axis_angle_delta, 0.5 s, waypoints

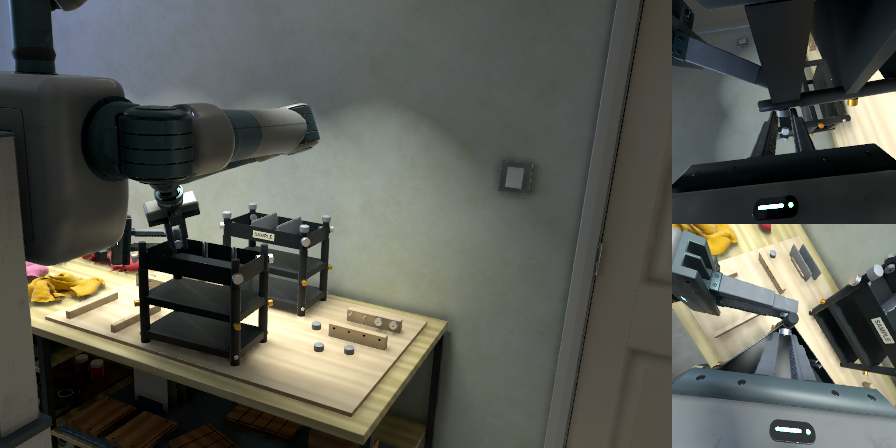R 552 137 1028, 46 25 -85, 74 -64 21, 19. L 590 184 1026, 76 -65 -8, -6 5 -100, 23. Base. Camera -626 -879 1511, 87 41 -26, 44 -90 5

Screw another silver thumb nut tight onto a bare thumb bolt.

right position: 0.1 0.2 0.0; rotation: 0.70 0.71 -0.01 8.3; gripper: 0.0
left position: -0.1 -0.1 0.0; rotation: -0.69 -0.50 -0.52 0.6; gripper: 0.0
base: 0.0 0.0 0.0
